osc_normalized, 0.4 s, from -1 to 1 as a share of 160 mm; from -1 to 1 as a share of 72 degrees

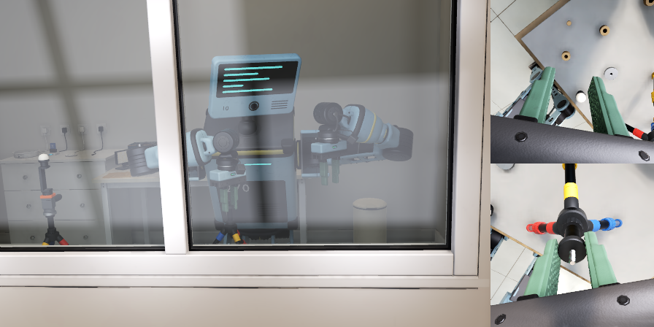R 475 -28 226, 0 0 -100, 76 -65 0, 26. L 432 286 294, 1 1 -100, 68 -74 0, 36. Base. Camera 2051 221 643, -98 -12 -17, -11 99 -4

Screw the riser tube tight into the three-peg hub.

[-0.001, 0.001, -0.019, -0.001, -0.001, -0.346, 0.99, 0.000, 0.000, 0.000, 0.000, 0.000, 0.000, 0.34, 0.000, 0.000, 0.000]
